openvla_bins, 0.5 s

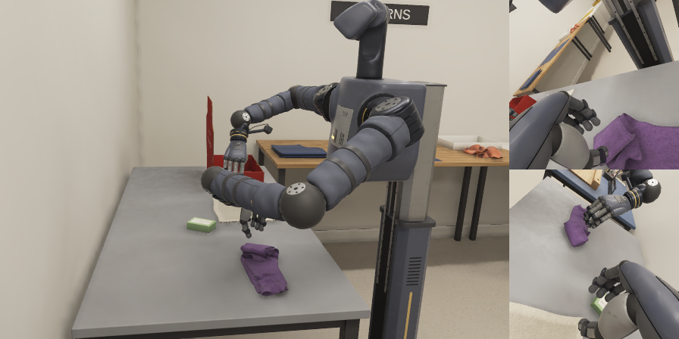R -51 38 1566, -3 97 25, -9 25 -96, 40, tips 15 19 124, 21 74 125, 4 75 126, -13 75 121, -28 76 110. L -1 173 1290, 10 92 38, -66 35 -66, 31, tips 15 -24 124, 21 -70 125, 4 -70 126, -13 -70 122, -28 -72 109. Base. Camera 586, 3 -97 -25

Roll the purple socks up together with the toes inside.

128 128 128 128 128 128 107 128 128 128 128 128 128 128 128 128 128 128 128 128 128 128 145 127 147 89 118 163 84 128 128 128 128 128 128 128 128 128 128 128 128 128 128 128 128 128 128
